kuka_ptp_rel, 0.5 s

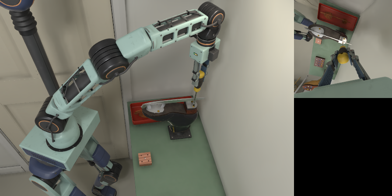R joints -13 37 46 61 -27 90 -101, 493 339 1196, 3 1 -100, 46 89 2, 32. Torso joints 389. Base. Camera 539 -384 1891, -23 61 -76, 94 35 0

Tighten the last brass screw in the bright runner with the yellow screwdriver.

PTP_REL {A1 -5.34, A2 -2.53, A3 -11.26, A4 -0.22, A5 6.92, A6 -1.19, A7 51.44}
GRIP(0.2)
